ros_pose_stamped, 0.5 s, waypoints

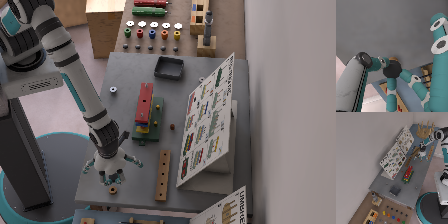R 246 -460 70, 0 0 -100, -20 -98 0, 26, tips 0 -20 146, 93 -30 143, 13 18 146, -13 17 146, -92 -30 144. Base. Camera 191 -1216 1346, 19 59 -79, 95 -31 0
pose: {position: {x: 0.2459, y: -0.4604, z: 0.0699}, orientation: {x: 0.995, y: -0.098, z: 0.001, w: 0.001}}
gripper: {position: 0.0264}
thumb: {thumb_x: 0.0000, thumb_y: -0.0202, thumb_z: 0.1460}
index: {index_x: 0.0933, index_y: -0.0302, index_z: 0.1434}
middle: {middle_x: 0.0131, middle_y: 0.0179, middle_z: 0.1456}
ring: {ring_x: -0.0125, ring_y: 0.0173, ring_z: 0.1463}
little: {little_x: -0.0920, little_y: -0.0301, little_z: 0.1437}
base: {forward: 0.0000, left: 0.0000, turn_left: 0.000}

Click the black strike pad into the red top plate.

pose: {position: {x: 0.3208, y: -0.3614, z: 0.1234}, orientation: {x: 0.995, y: -0.097, z: 0.001, w: 0.000}}
gripper: {position: 0.0118}
thumb: {thumb_x: 0.0000, thumb_y: 0.0038, thumb_z: 0.1309}
index: {index_x: 0.0892, index_y: -0.0289, index_z: 0.1448}
middle: {middle_x: 0.0006, middle_y: 0.0014, middle_z: 0.1338}
ring: {ring_x: 0.0001, ring_y: -0.0011, ring_z: 0.1331}
little: {little_x: -0.0901, little_y: -0.0293, little_z: 0.1448}
base: {forward: -0.0001, left: 0.0000, turn_left: 0.000}
